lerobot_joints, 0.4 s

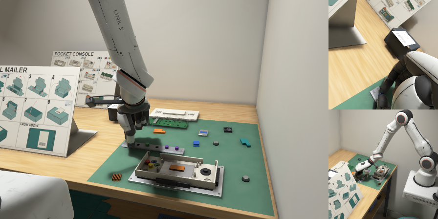R joints 14 38 121 -59 -29 40, 601 -26 815, 3 1 -100, 90 43 3, 0, tips 24 53 154, 26 80 157, 9 62 100, -14 58 89, -30 56 81. Torso joints 595. Base. Camera -42 -303 1199, 91 21 -36, 21 -98 -4
{"j1.pos": 13.9, "j2.pos": 37.8, "j3.pos": 120.7, "j4.pos": -59.5, "j5.pos": -29.3, "j6.pos": 39.6, "grip.pos": 0, "thumb_x.pos": 24.2, "thumb_y.pos": 52.7, "thumb_z.pos": 154.4, "index_x.pos": 25.8, "index_y.pos": 80.4, "index_z.pos": 156.6, "middle_x.pos": 9.3, "middle_y.pos": 61.6, "middle_z.pos": 100.1, "ring_x.pos": -14.1, "ring_y.pos": 57.8, "ring_z.pos": 89.3, "little_x.pos": -30.1, "little_y.pos": 56.0, "little_z.pos": 80.8, "t1.pos": 595.0, "forward.pos": 0.0, "left.pos": 0.0, "turn_left.pos": 0.0}

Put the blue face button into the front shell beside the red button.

{"j1.pos": 13.8, "j2.pos": 35.9, "j3.pos": 121.3, "j4.pos": -62.2, "j5.pos": -28.7, "j6.pos": 42.3, "grip.pos": 0, "thumb_x.pos": 24.2, "thumb_y.pos": 52.8, "thumb_z.pos": 153.6, "index_x.pos": 25.6, "index_y.pos": 80.2, "index_z.pos": 155.9, "middle_x.pos": 9.3, "middle_y.pos": 61.5, "middle_z.pos": 99.7, "ring_x.pos": -14.3, "ring_y.pos": 58.0, "ring_z.pos": 89.1, "little_x.pos": -30.1, "little_y.pos": 56.1, "little_z.pos": 80.0, "t1.pos": 595.1, "forward.pos": 0.0, "left.pos": 0.0, "turn_left.pos": 0.0}
